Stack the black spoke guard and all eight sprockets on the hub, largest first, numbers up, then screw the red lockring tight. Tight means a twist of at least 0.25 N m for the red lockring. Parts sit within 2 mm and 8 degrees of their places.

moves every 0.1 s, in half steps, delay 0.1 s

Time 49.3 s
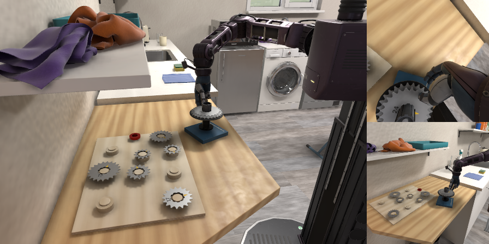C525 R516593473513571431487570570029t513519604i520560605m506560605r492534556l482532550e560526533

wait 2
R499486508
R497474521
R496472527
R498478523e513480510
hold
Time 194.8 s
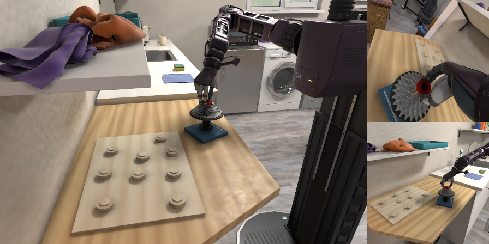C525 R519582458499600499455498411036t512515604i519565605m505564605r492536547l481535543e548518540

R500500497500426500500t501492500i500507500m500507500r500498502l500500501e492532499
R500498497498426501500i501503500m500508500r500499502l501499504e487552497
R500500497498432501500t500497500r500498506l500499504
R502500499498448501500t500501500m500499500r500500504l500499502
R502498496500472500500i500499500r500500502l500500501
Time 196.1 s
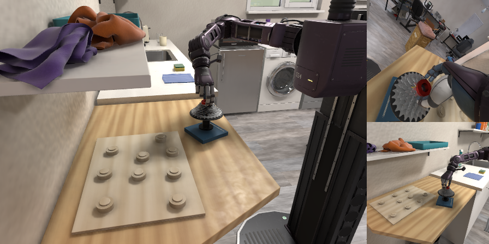C525 R519582457500600498514498401046t513510604i520569605m505569605r492534555l482533550e545527538

hold
hold
R503498497t500511500i500489500m500490500
R503496497t500505500i500498500m500498500
Rt501513498i499495499m500494498r500500498l500501499
Rt502521495i499492498m500490496l500500498
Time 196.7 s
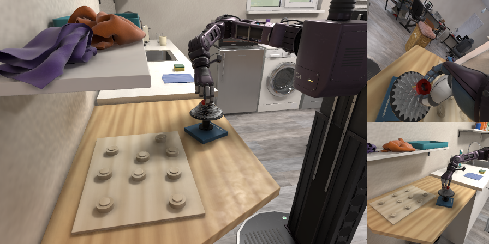C525 R519582457500600498514498401038t512515604i520564605m505567606r492534555l482533550e545527538

Rt501514497i499495499m500494498r500500497l501500498
R503498497498502501500t502515497i499494499m500495499l501500498
R502498496498512501500t502517496i499493499m500494499r500500498l501500498
R503498497500522500500t502518496r500500498l500500498
R503498497500530500500r500500498l500500498
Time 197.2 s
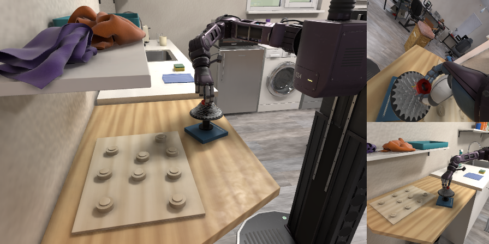C525 R519582458500600497510497400035t511517604i520564605m505564604r492534552l483533547e546527539

R502498496500530500500t505521494i499491498m500492498r499500498l500500498
Rt507524493i498490498m500490497r499500498
R502498496499508498500t509526492i498489498r500500498l500501499
Rt511531490i498484497m499485496r500501498l500501499
hold
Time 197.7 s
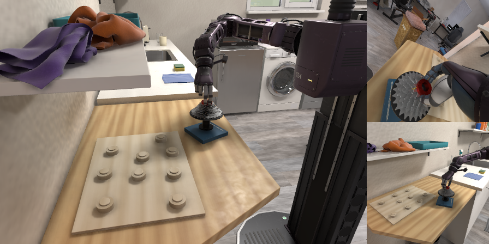C525 R519582458500600498494498400034t507517604i520563605m506563604r492534549l482533544e547526540

Rt512531489l500501499
hold
R502498499498504501500t513533488m500488496r500501499
R502498499500518500500
R503500497500530500500t513532489i497485496
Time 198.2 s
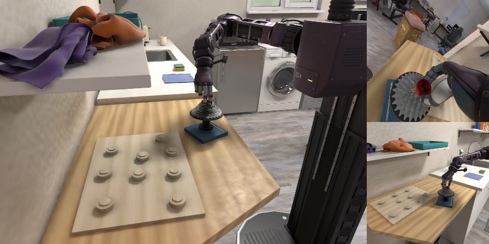C525 R519582458500600497493497400033t508516604i521562605m505561605r492535547l482535543e547525541

R503498497500524500500t514531489
Rt516529491i497487497m499489497
Rt518528491i497488497m499490497
Rt518526492
Ri497489497m499491497
Rt509513498i499494499m499495499
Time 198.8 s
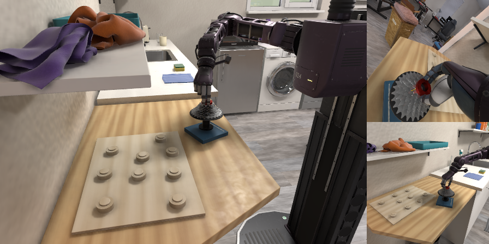C525 R519582458499600498481497402033t506516604i520562605m505561605r492536547l482535543e548525541

Rt499500500i501500500m501500500
Rt499498500i500502500m501502500
Rt500496500i500504500m500504500
R503500500500502500500t502488499i500511500m500511500r500500501l500500501
Rt505487500i500511500m500513500r500497503l501498502
Rt505492500i499507500m500507500r500499505l500499504
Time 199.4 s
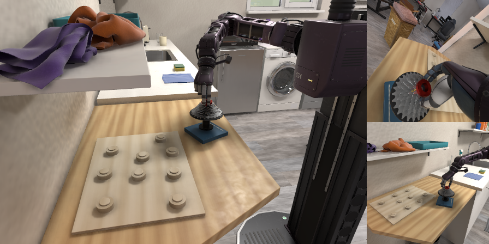C525 R519582458499600497480497402053t508506604i521572605m506572605r492535548l482534544e548525541

Rt504498500i499502500r500499503l500499503
Rt502501500r500500502
Rt502501500r500500502l500500501
R503490497l500500501
R503472497r500500502l500500501
R511452501498500504500r500500502l500500501e516474510
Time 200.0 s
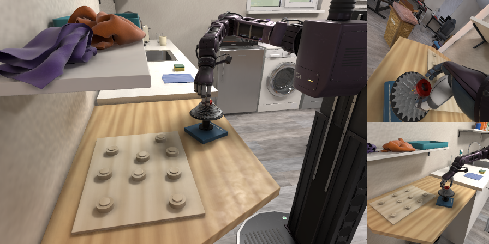C525 R519581458499600497480497402057t512504604i520574605m506574605r492534553l482533547e548524541

R526440507496500511500t500501500l500500501e532476526
R541432513494500518500l501500502e546482537
R554424518492500522500r500500501
R552432516494500521500
R540450511496500517500
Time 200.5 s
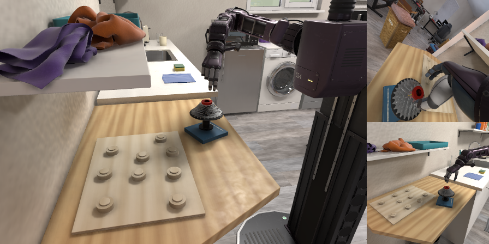C525 R527565461486599492480490403057t513505604i520574605m506574605r492534555l482533550e559520550

R524472504498500510500
R510488500
hold
hold
hold
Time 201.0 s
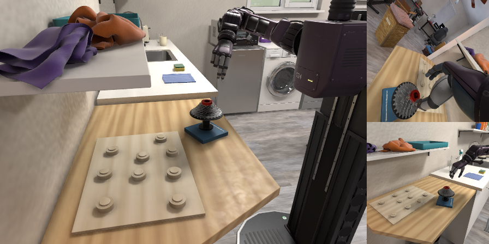C525 R531559462481598491481487403056t513505604i520574605m506574605r492534556l482533550e562520552

hold
hold
hold
hold
hold
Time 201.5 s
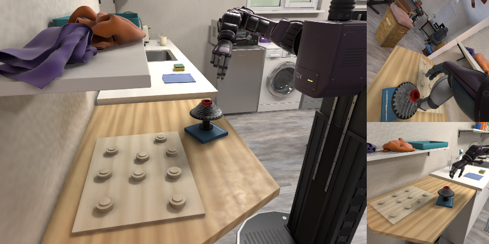C525 R531559462481598491481487403056t513505604i520574605m506574605r492534556l482533550e562520552

hold
hold
hold
hold
hold
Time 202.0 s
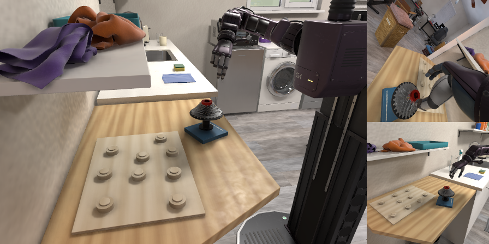C525 R531559462481598491481487403056t513505604i520574605m506574605r492534556l482533550e562520552

done
